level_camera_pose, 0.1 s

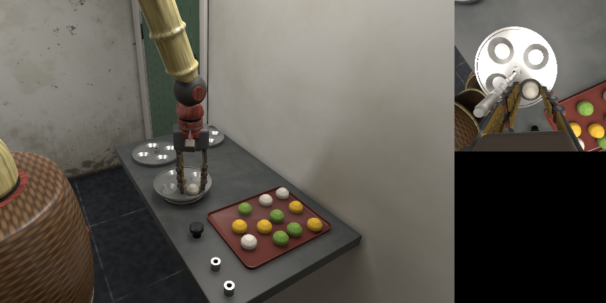R -82 501 707, 0 100 0, 99 0 12, 45. Base. Camera 1323, 2 49 87, 100 -4 0
R480625427500600500599500512045 B500500500

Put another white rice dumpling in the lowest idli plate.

R479621422500600500600500510048
